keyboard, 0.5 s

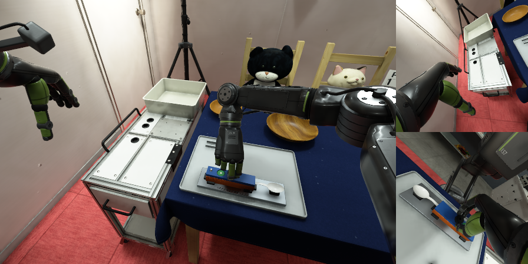R 104 440 352, 1 100 -1, -8 -1 -100, 18, tips 14 29 124, 24 62 125, 6 63 125, -10 40 60, -21 39 55. L -293 222 321, 0 100 0, 12 0 -99, 96, tips 15 12 123, 21 -106 124, 4 -106 125, -13 -107 122, -28 -104 102. Base. Camera 517, 0 63 77, 100 0 0

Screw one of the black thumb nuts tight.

R> d1 e62 x15 ring 0 0 -1 little -1 1 -3
